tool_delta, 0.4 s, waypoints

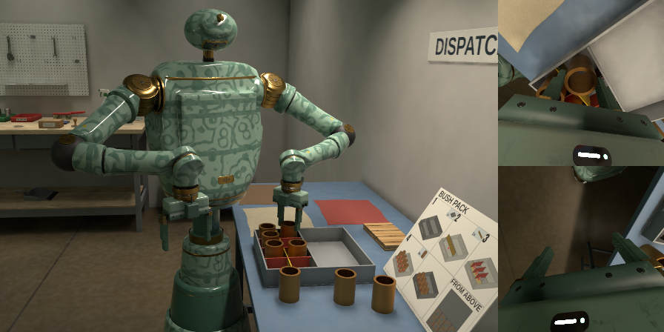R -158 479 1088, 0 100 0, 84 0 54, 110. L 141 546 1383, -1 100 0, 77 1 -64, 56. Base. Camera 634, 0 24 97, 100 -1 0

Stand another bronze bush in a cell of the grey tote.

R500500500500500500500 L500499508500500499490 B500500500
